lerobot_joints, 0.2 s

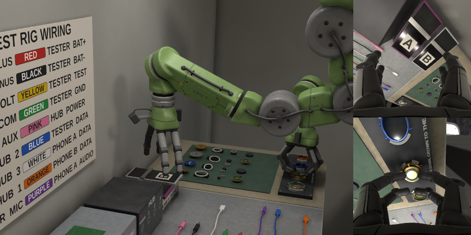R joints -42 -52 52 107 139 130 -10, 226 -23 831, -2 13 -99, -99 -11 0, 22, tips 18 -19 131, 18 19 131, -18 12 128, -18 -13 129. L joints 24 -24 86 53 117 152 -116, 434 357 932, 1 0 -100, 88 -48 1, 126, tips 18 74 147, 18 -74 147, -18 -74 147, -18 74 147. Torso joints 704. Base. Camera -363 1279 1412, 61 -74 -29, -77 -64 2
{"right_j1.pos": -42.3, "right_j2.pos": -51.9, "right_j3.pos": 52.5, "right_j4.pos": 107.3, "right_j5.pos": 139.4, "right_j6.pos": 130.1, "right_j7.pos": -9.6, "right_grip.pos": 17, "right_thumb_x.pos": 18.4, "right_thumb_y.pos": -18.7, "right_thumb_z.pos": 130.9, "right_index_x.pos": 18.4, "right_index_y.pos": 18.9, "right_index_z.pos": 130.8, "right_middle_x.pos": -18.4, "right_middle_y.pos": 11.8, "right_middle_z.pos": 128.4, "right_ring_x.pos": -18.4, "right_ring_y.pos": -12.7, "right_ring_z.pos": 129.1, "left_j1.pos": 24.0, "left_j2.pos": -24.3, "left_j3.pos": 85.9, "left_j4.pos": 53.0, "left_j5.pos": 116.6, "left_j6.pos": 152.1, "left_j7.pos": -116.1, "left_grip.pos": 100, "left_thumb_x.pos": 18.4, "left_thumb_y.pos": 74.0, "left_thumb_z.pos": 146.6, "left_index_x.pos": 18.4, "left_index_y.pos": -74.1, "left_index_z.pos": 146.5, "left_middle_x.pos": -18.4, "left_middle_y.pos": -74.1, "left_middle_z.pos": 146.5, "left_ring_x.pos": -18.4, "left_ring_y.pos": 74.1, "left_ring_z.pos": 146.5, "t1.pos": 703.7, "forward.pos": 0.0, "left.pos": 0.0, "turn_left.pos": 0.0}

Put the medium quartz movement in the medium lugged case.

{"right_j1.pos": -42.3, "right_j2.pos": -51.7, "right_j3.pos": 52.0, "right_j4.pos": 107.2, "right_j5.pos": 139.8, "right_j6.pos": 129.5, "right_j7.pos": -9.1, "right_grip.pos": 6, "right_thumb_x.pos": 18.4, "right_thumb_y.pos": -14.9, "right_thumb_z.pos": 129.2, "right_index_x.pos": 18.4, "right_index_y.pos": 13.1, "right_index_z.pos": 128.3, "right_middle_x.pos": -18.4, "right_middle_y.pos": 12.0, "right_middle_z.pos": 128.4, "right_ring_x.pos": -18.4, "right_ring_y.pos": -13.0, "right_ring_z.pos": 129.2, "left_j1.pos": 24.0, "left_j2.pos": -24.3, "left_j3.pos": 85.9, "left_j4.pos": 53.0, "left_j5.pos": 116.6, "left_j6.pos": 152.1, "left_j7.pos": -116.1, "left_grip.pos": 100, "left_thumb_x.pos": 18.4, "left_thumb_y.pos": 74.0, "left_thumb_z.pos": 146.6, "left_index_x.pos": 18.4, "left_index_y.pos": -74.1, "left_index_z.pos": 146.5, "left_middle_x.pos": -18.4, "left_middle_y.pos": -74.1, "left_middle_z.pos": 146.5, "left_ring_x.pos": -18.4, "left_ring_y.pos": 74.1, "left_ring_z.pos": 146.5, "t1.pos": 703.7, "forward.pos": 0.0, "left.pos": 0.0, "turn_left.pos": 0.0}
